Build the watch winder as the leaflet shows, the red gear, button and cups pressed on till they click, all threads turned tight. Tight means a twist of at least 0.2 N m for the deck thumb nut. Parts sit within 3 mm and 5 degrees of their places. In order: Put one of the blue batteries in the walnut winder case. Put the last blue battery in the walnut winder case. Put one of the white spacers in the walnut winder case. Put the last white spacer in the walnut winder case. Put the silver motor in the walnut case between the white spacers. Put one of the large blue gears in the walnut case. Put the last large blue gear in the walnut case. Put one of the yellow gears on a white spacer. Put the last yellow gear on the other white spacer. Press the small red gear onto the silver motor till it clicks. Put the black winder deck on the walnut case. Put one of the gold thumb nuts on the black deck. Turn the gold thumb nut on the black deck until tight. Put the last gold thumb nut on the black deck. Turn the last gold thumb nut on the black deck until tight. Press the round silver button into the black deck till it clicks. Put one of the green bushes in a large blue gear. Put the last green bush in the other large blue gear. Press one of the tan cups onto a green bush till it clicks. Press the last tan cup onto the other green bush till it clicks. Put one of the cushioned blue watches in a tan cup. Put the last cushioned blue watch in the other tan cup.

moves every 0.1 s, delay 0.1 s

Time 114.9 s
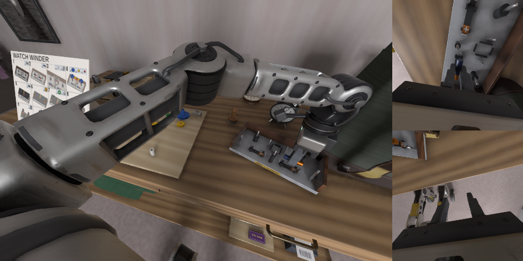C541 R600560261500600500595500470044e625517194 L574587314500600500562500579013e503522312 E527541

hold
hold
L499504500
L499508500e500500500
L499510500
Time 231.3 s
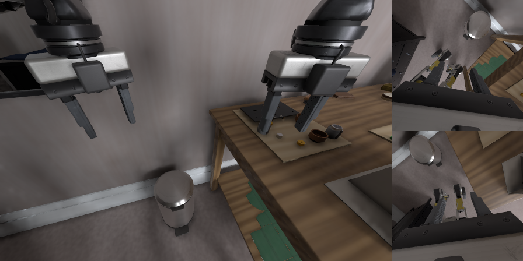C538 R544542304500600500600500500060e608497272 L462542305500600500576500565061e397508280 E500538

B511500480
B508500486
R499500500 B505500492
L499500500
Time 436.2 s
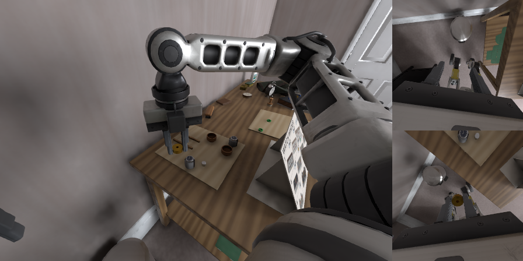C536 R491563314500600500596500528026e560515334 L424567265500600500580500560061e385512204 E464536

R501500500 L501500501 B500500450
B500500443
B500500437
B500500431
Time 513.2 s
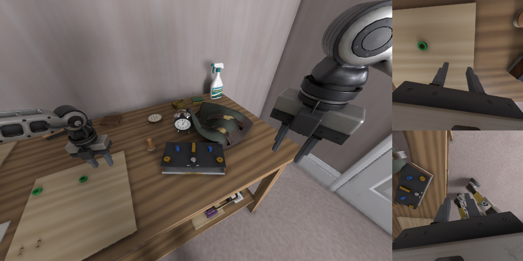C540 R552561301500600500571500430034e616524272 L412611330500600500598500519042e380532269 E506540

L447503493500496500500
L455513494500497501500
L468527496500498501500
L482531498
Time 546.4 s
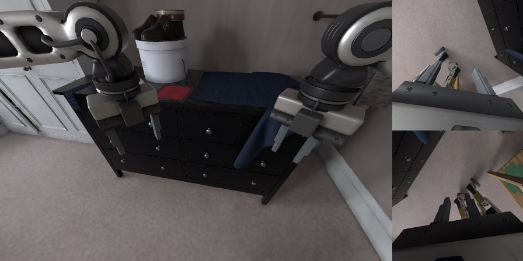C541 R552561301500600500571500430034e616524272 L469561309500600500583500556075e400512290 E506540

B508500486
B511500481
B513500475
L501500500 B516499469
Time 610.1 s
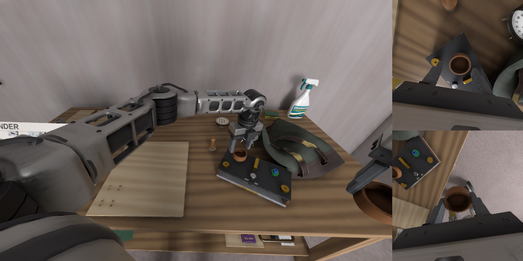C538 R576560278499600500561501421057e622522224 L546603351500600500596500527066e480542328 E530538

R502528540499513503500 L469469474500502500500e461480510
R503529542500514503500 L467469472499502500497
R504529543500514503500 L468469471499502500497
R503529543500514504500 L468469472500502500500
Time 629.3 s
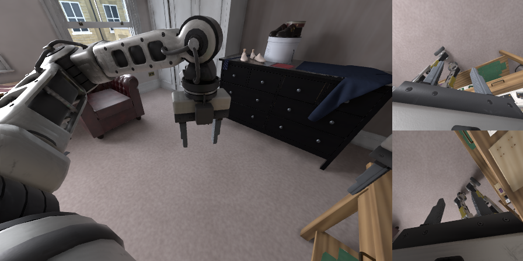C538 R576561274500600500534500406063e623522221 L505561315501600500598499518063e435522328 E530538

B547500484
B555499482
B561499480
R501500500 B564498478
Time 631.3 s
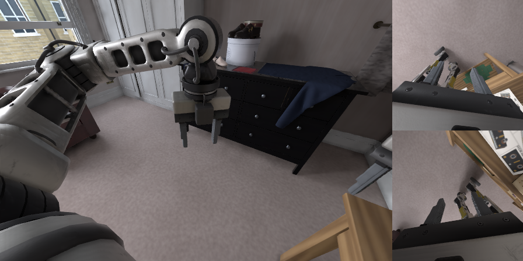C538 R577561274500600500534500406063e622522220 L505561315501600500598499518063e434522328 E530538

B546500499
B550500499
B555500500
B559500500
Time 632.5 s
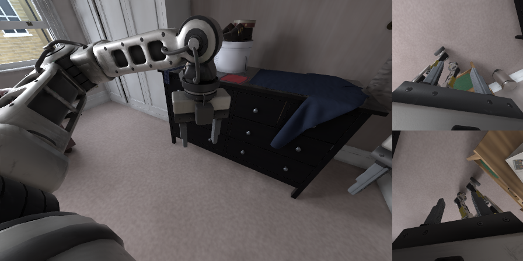C538 R577561274500600499534500406063e621522218 L505561315501600500598499518063e433522326 E530538

B574500499
B573500499
B572500499
B570500500
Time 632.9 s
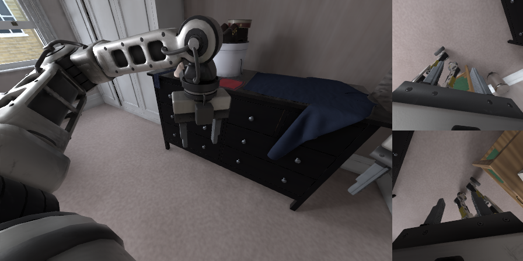C538 R577561274500600499534500406063e621522218 L505561315501600500598499518063e433522326 E530538

B567500500
B564500500
B561500499
B557500499
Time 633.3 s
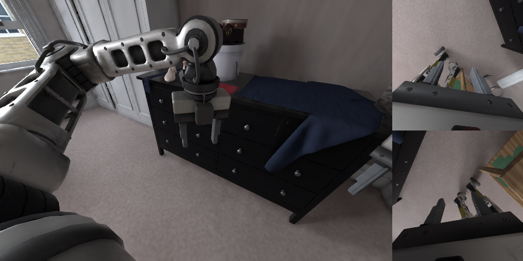C538 R577561274500600499534500406063e621522219 L505561315500600500598500518063e433522326 E530538

B553500499
B548500500
B543500500
B538500500
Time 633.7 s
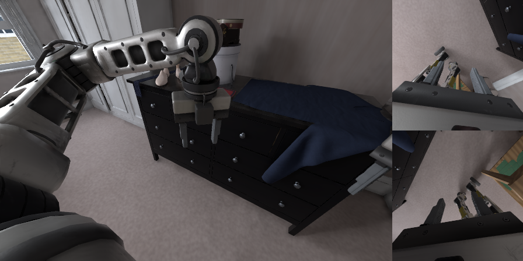C538 R577561274500600499534499406063e622522219 L505562315500600500598500518063e434522327 E530538

B533500500
B527500500
B521500499
B515500499
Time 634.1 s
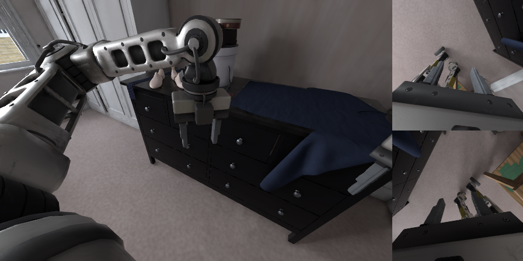C538 R577561274500600499534499406063e622522220 L504562315500600500598500518063e434522328 E530538

B509500500
hold
B502500497
B504499491
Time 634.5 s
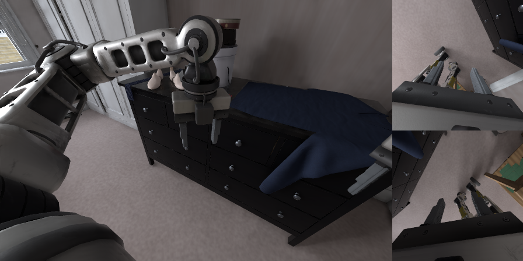C538 R577561274500600499534499406063e623522222 L505561315500600500598500518063e435522329 E530538

B507499484
B510500479
B513500474
R500500500 L500500500 B516500468
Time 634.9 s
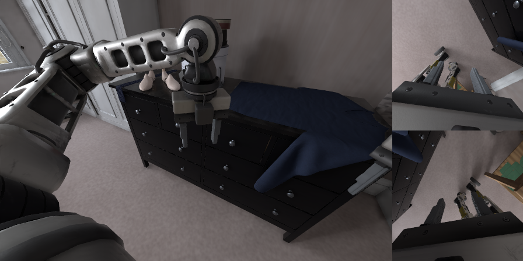C538 R577561274500600500534500406063e623522222 L505561315501600500598499518063e434522328 E530538

B519499462
B521499457
L501500500 B523499453
B525499448
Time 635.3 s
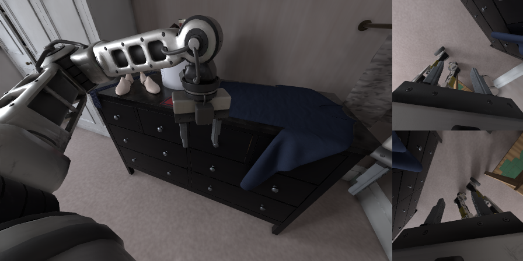C538 R577561274500600499534500406063e622522223 L505561315501600500598499518063e433522327 E530538

B528499443
B530498439
B532498435
R501500499 B533498431
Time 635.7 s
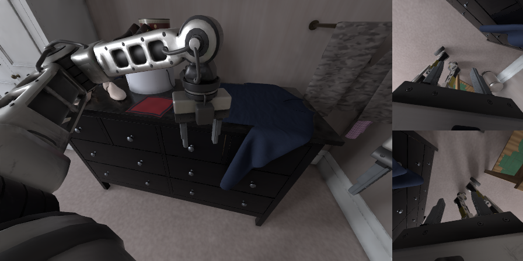C538 R577561274500600499534500406063e622522223 L505561315501600500598499518063e432522326 E530538

B535498428
B536497425
L501500500 B538497422
B539497419
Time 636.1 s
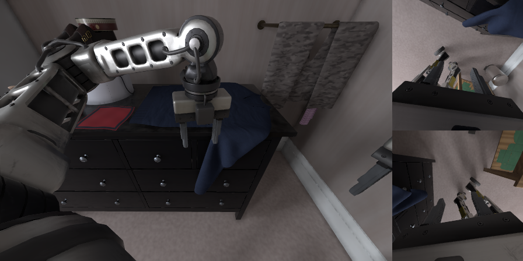C538 R577561274500600499534500406063e622522223 L505561315501600500598499518063e431522325 E530538

B540497417
B540497416
B541497415
B542497414
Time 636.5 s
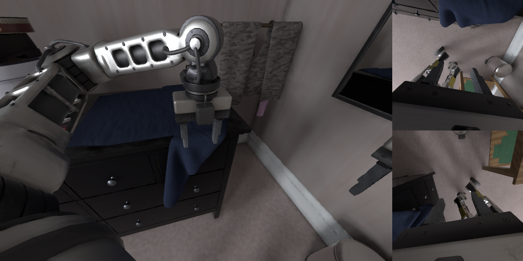C538 R577561274500600499534500406063e622522223 L505561315500600500598500518063e431522325 E530538

B542497414
B542497414
B542496414
B541496414
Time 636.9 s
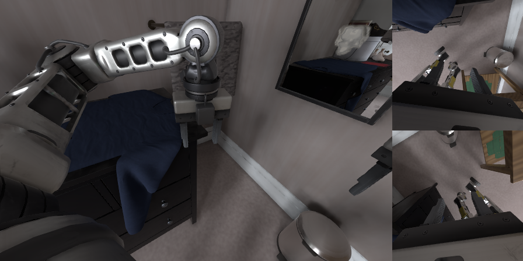C538 R577561274500600500534500406063e622522223 L505561315500600500598500518063e431522325 E530538

B540497415
B540497417
B540497419
B538497421
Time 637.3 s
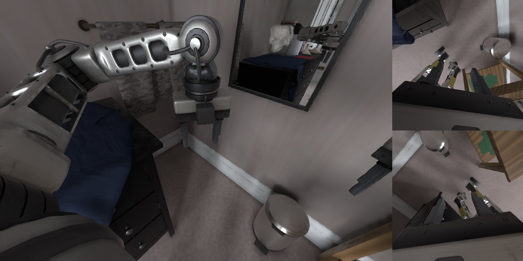C538 R577561274500600500534500406063e622522223 L505561315501600500598500518063e431522325 E530538

B537498424
B535498427
B534498430
B532498434
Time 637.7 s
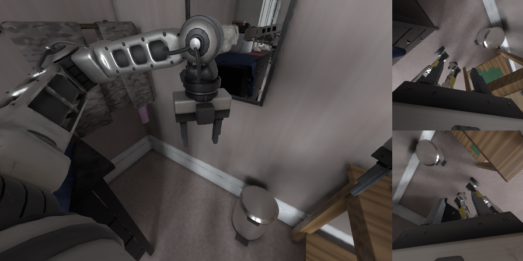C538 R577561274500600499534500406063e622522223 L505561315500600500598500518063e432522326 E530538

B530498438
B528498442
B526499446
B524499451
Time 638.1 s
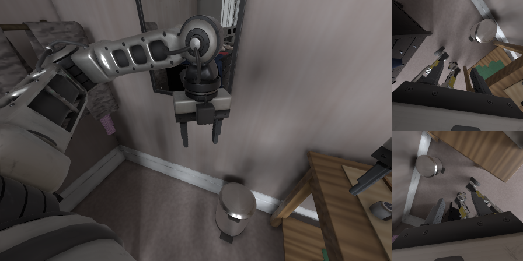C538 R577561274500600500534500406063e622522222 L505561315500600500598500518063e433522327 E530538

R499500500 L499500500 B521499456
B519499461
B516500466
B514500472
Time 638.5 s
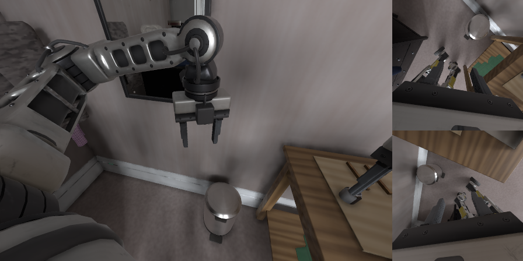C538 R577561274500600500534500406063e623522222 L505561315500600500598500518063e433522328 E530538

L499500500 B511500478
B508500483
R499500501 B505500489
B503500494
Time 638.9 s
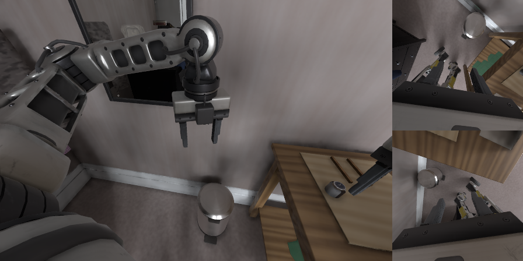C538 R577561274500600499534500406063e623522221 L505561315500600500598500518063e435522328 E530538

L499500500
hold
hold
hold
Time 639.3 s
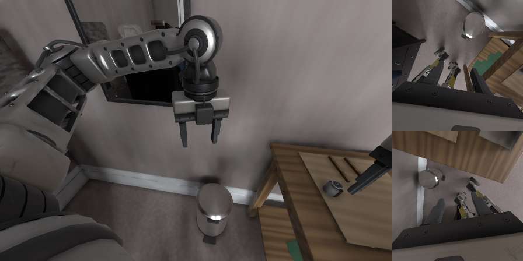C538 R576561274500600499534500406063e623522222 L504561315501600500598499518063e435522329 E530538

hold
B502500502
B512500512
B527501527
B542502541
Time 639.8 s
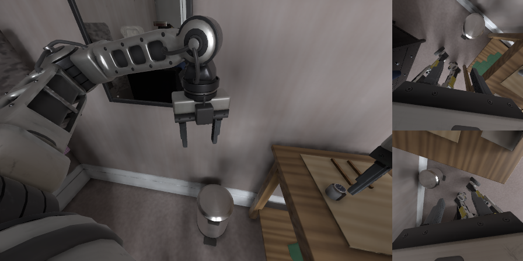C538 R577561274500600500534500406063e623522220 L505561315501600501598499518063e436522329 E530538

R500501504 L500502503 B551502550
B552502551
B546502545
B533501532
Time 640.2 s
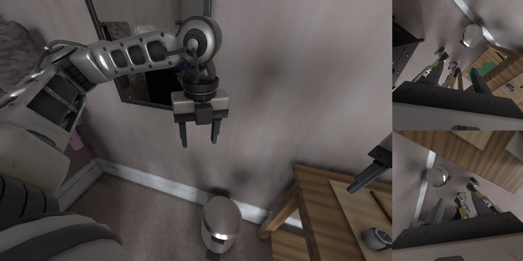C538 R576561274500600499534499406063e621522217 L504562315500600500598500518063e435522327 E530538

B515500516
R500499497 L500498498
R500499496 L500498497
hold
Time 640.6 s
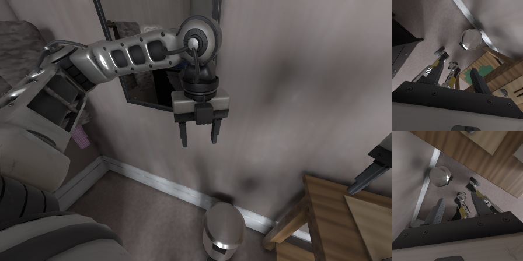C538 R576561274500600499534499406063e623522222 L504561315501600500598499518063e435522329 E530538

hold
hold
hold
E495500
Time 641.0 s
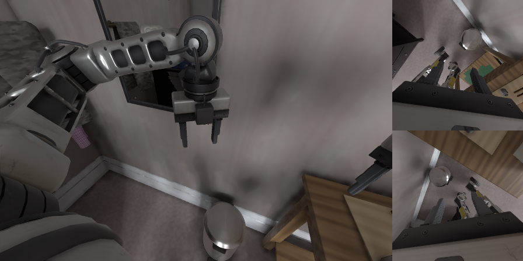C538 R576561274500600499534500406063e623522222 L505561315501600500598499518063e435522329 E530538

E477500
E448500
E415500
E385500
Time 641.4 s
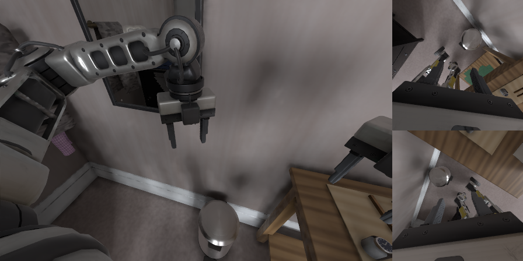C538 R570561283500600499546500411063e623522237 L494561315501600500595499530063e423522320 E523538

E363500
E352500
E353500
E367500
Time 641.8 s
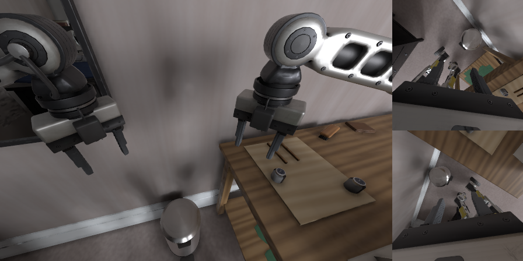C538 R529561311500600499587500450063e599522301 L448561296500600500564499577063e386522262 E490538

E392500
E425500
hold
hold
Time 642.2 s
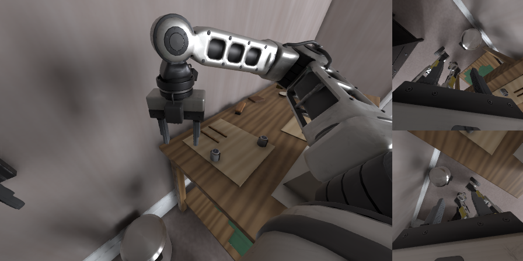C538 R491561315500600500600500493063e558522336 L424561266500600501524499597063e383522208 E464538

hold
hold
hold
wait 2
R506503505
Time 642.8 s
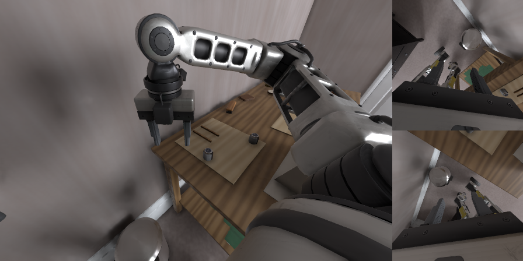C538 R487561314500600500600500497063e554522338 L423561263500600501520499598063e384522203 E462538

R514506512
R525511521500501500500
R534515528
R539518532500502500500
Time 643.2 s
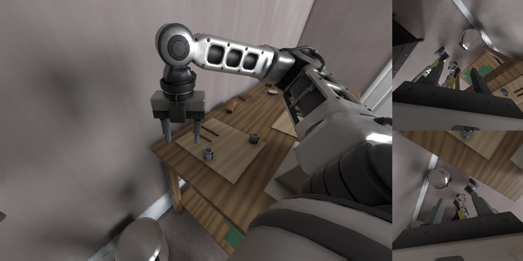C538 R495565321500600500600500496063e561525337 L423561263500600501520499598063e384522203 E462538

R540518533
R540518533500501500500
R539518534500501500500
R540518534501502500500
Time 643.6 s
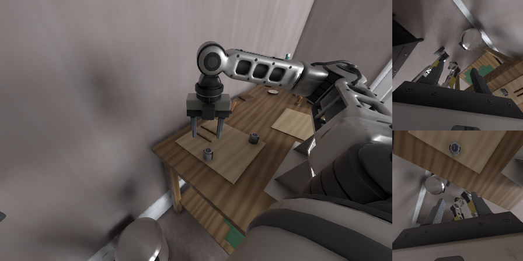C538 R512572335500600499600500494063e581531330 L423561263500600501520499598063e384522203 E462538

R540518534
R540518533500501499500
R540518533500501499500
R540518534501502500500
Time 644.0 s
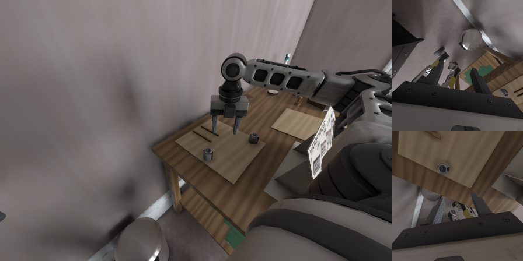C538 R529580350500600499600500492063e593533321 L423561263500600501520499598063e384522203 E462538

R540518534
R540518534500501500500
R539518534500501500500
R539519533501502500500
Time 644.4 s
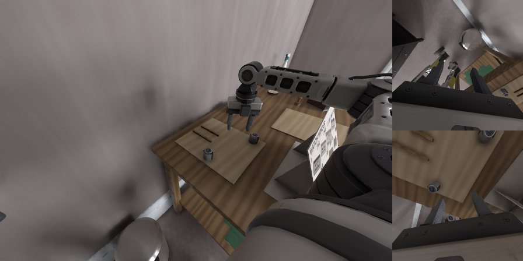C538 R547588365500600499600500490063e599534316 L423561263500600501520499598063e384522203 E462538

R540518533
R540518534500501500500
R539518534500501500500
R539519534501502499500
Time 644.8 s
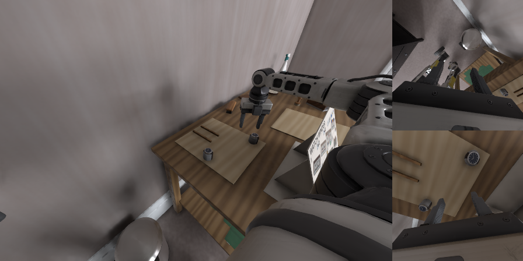C538 R564596379499600499599501488063e599534316 L423561263500600501520499598063e384522203 E462538

R537520533
R531527527500501500500e482505517
R523533520e481506516
R512527512
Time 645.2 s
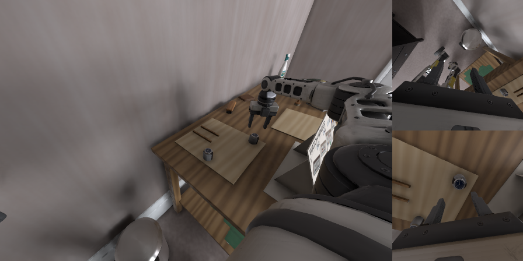C538 R579607391500600499599500486063e593537321 L423562263500600501520499598063e384522203 E462538

R503518505
R498510501
R499506500
R499504500
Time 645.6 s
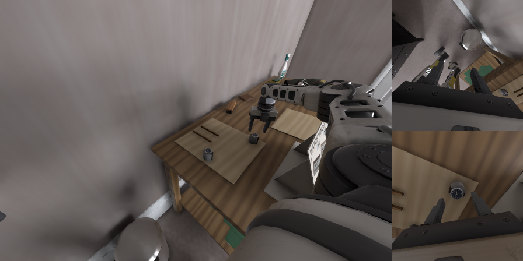C538 R581614394500600499599500486063e589539325 L423561263500600501520499598063e384522203 E462538

hold
hold
hold
R499507500501501500500
R499513500
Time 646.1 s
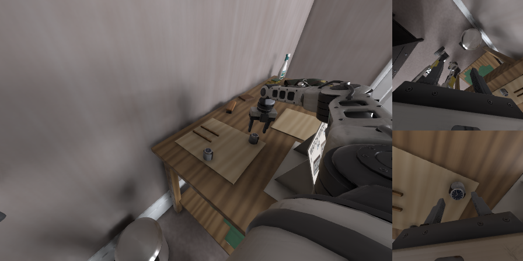C538 R581615394500600500599500486063e588539325 L423561263500600501520499598063e384522203 E462538

R499516500
R499515500
R500515500
R500515500
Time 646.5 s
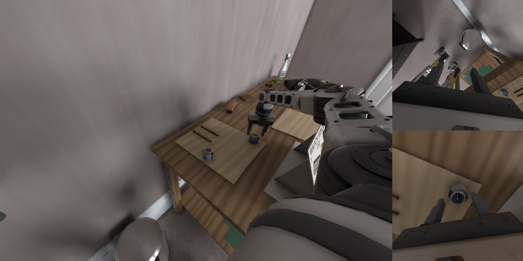C538 R581621394500600500599500485063e587541326 L423561263500600501520499598063e384522203 E462538

R500514500
R500512500
R500507500
hold
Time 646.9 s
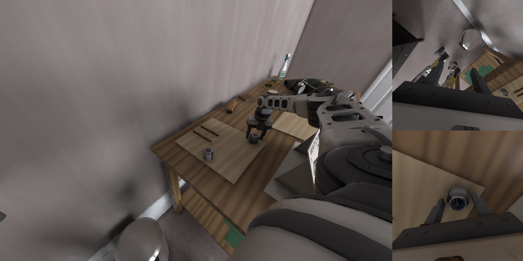C538 R581627393500600500599500485063e585544327 L423561263500600501520499598063e384522203 E462538

hold
R500500500500500499480
hold
R500500500
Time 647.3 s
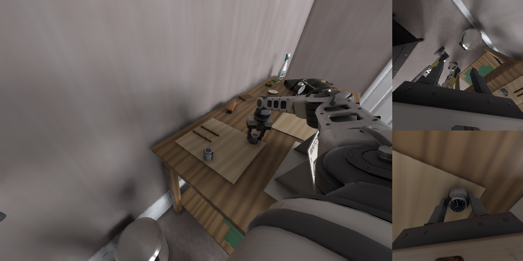C538 R581627393501600500599499485046e585544327 L423561263500600501520499598063e384522204 E462538

hold
hold
R500500500500500500496
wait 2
R498493498
R495485496
R485477488500499501500
